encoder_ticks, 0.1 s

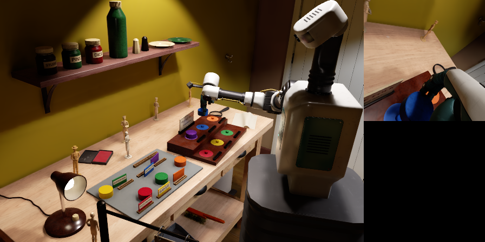R joints 5 64 89 27 -85 77, 392 -668 1036, 1 -1 -100, 22 -98 1, 47, tips 16 14 125, 24 77 126, 6 75 125, -10 43 56, -22 42 51. Torso joints 433. Base. Camera 190 878 1684, 18 -89 -42, -98 -21 2
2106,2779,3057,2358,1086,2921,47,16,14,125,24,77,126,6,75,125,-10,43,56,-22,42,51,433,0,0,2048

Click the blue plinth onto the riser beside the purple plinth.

2096,2719,3016,2301,1138,2917,33,19,47,116,23,60,122,6,62,121,-10,43,55,-22,42,51,433,0,0,2048
